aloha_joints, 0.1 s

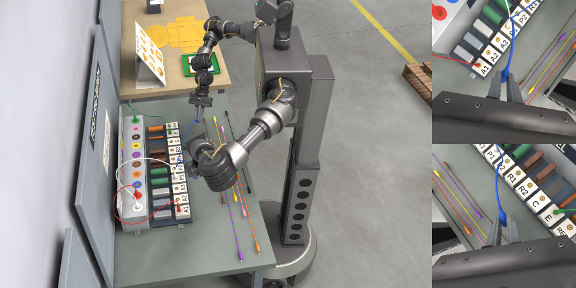R joints 68 50 -101 123 -39 -23 -106, 406 -169 180, 17 49 -86, 95 -32 0, 12. L joints 87 57 -115 132 -47 -24 -82, 400 254 225, 21 -31 -93, -83 -56 0, 12. Torso joints 911. Base. Camera 290 1429 1494, 1 -73 -68, -100 0 -2
[1.518, 0.989, -2.004, 2.305, -0.822, -0.418, -1.430, 0.11, 1.179, 0.880, -1.765, 2.155, -0.682, -0.400, -1.844, 0.11, 0.911, 0.000, 0.000, 0.000]

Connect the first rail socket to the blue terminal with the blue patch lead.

[1.464, 1.056, -1.939, 2.284, -0.653, -0.445, -1.497, 0.00, 1.083, 0.923, -1.730, 2.177, -0.446, -0.440, -1.923, 0.00, 0.911, 0.000, 0.000, 0.000]
